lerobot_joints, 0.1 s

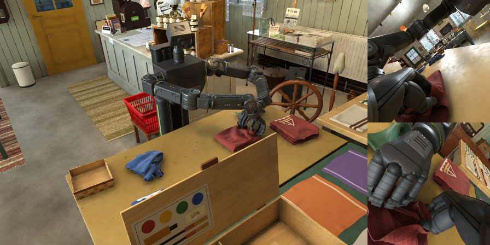R joints 88 -11 -96 49 98 -64 -23, 542 162 39, 0 -27 -96, 17 95 -27, 14, tips 13 27 104, 18 53 106, 4 54 105, -11 54 103, -25 57 93. L joints 47 66 -60 107 134 -50 -72, 437 161 40, 0 -49 -87, -13 87 -48, 13, tips 13 -27 104, 18 -53 106, 3 -53 106, -11 -55 103, -25 -56 93. Torso joints 613. Base. Camera 1461 -759 888, -76 40 -52, 51 86 -8
{"right_j1.pos": 88.5, "right_j2.pos": -11.3, "right_j3.pos": -95.7, "right_j4.pos": 48.7, "right_j5.pos": 98.2, "right_j6.pos": -64.1, "right_j7.pos": -22.9, "right_grip.pos": 17, "right_thumb_x.pos": 13.4, "right_thumb_y.pos": 27.2, "right_thumb_z.pos": 104.1, "right_index_x.pos": 17.9, "right_index_y.pos": 53.2, "right_index_z.pos": 105.6, "right_middle_x.pos": 3.9, "right_middle_y.pos": 53.5, "right_middle_z.pos": 104.8, "right_ring_x.pos": -11.3, "right_ring_y.pos": 54.3, "right_ring_z.pos": 103.4, "right_little_x.pos": -24.9, "right_little_y.pos": 56.5, "right_little_z.pos": 93.0, "left_j1.pos": 46.7, "left_j2.pos": 66.4, "left_j3.pos": -59.7, "left_j4.pos": 106.8, "left_j5.pos": 134.4, "left_j6.pos": -50.2, "left_j7.pos": -72.2, "left_grip.pos": 17, "left_thumb_x.pos": 12.6, "left_thumb_y.pos": -27.1, "left_thumb_z.pos": 103.9, "left_index_x.pos": 17.7, "left_index_y.pos": -53.0, "left_index_z.pos": 105.9, "left_middle_x.pos": 3.2, "left_middle_y.pos": -53.2, "left_middle_z.pos": 106.1, "left_ring_x.pos": -11.4, "left_ring_y.pos": -54.9, "left_ring_z.pos": 102.9, "left_little_x.pos": -25.3, "left_little_y.pos": -56.3, "left_little_z.pos": 92.9, "t1.pos": 612.7, "forward.pos": 0.0, "left.pos": 0.0, "turn_left.pos": 0.0}

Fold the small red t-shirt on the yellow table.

{"right_j1.pos": 88.6, "right_j2.pos": -11.3, "right_j3.pos": -95.7, "right_j4.pos": 48.6, "right_j5.pos": 98.2, "right_j6.pos": -64.2, "right_j7.pos": -23.0, "right_grip.pos": 42, "right_thumb_x.pos": 12.4, "right_thumb_y.pos": 16.2, "right_thumb_z.pos": 104.1, "right_index_x.pos": 17.9, "right_index_y.pos": 62.2, "right_index_z.pos": 104.6, "right_middle_x.pos": 2.9, "right_middle_y.pos": 61.5, "right_middle_z.pos": 104.8, "right_ring_x.pos": -10.4, "right_ring_y.pos": 61.3, "right_ring_z.pos": 102.4, "right_little_x.pos": -23.8, "right_little_y.pos": 62.5, "right_little_z.pos": 92.0, "left_j1.pos": 46.8, "left_j2.pos": 66.6, "left_j3.pos": -59.6, "left_j4.pos": 107.0, "left_j5.pos": 134.4, "left_j6.pos": -50.3, "left_j7.pos": -71.9, "left_grip.pos": 43, "left_thumb_x.pos": 12.6, "left_thumb_y.pos": -16.1, "left_thumb_z.pos": 103.9, "left_index_x.pos": 17.7, "left_index_y.pos": -62.0, "left_index_z.pos": 104.9, "left_middle_x.pos": 4.0, "left_middle_y.pos": -62.8, "left_middle_z.pos": 105.0, "left_ring_x.pos": -10.4, "left_ring_y.pos": -61.9, "left_ring_z.pos": 101.9, "left_little_x.pos": -24.3, "left_little_y.pos": -62.3, "left_little_z.pos": 91.9, "t1.pos": 612.7, "forward.pos": 0.0, "left.pos": 0.0, "turn_left.pos": 0.0}
